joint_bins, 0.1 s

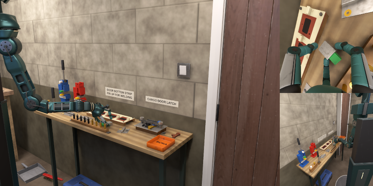R joints -15 9 79 -114 32 -75, 564 216 29, 47 36 -80, -53 -61 -59, 55, tips 0 -36 152, 31 18 153, -31 18 152. Torso joints 762. Base. Camera 907 -1239 577, -8 97 -23, 100 8 -1

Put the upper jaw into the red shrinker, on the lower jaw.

128 128 128 128 128 128 91 128 130 128 126 127 128 130 127 128 128 128 128 128
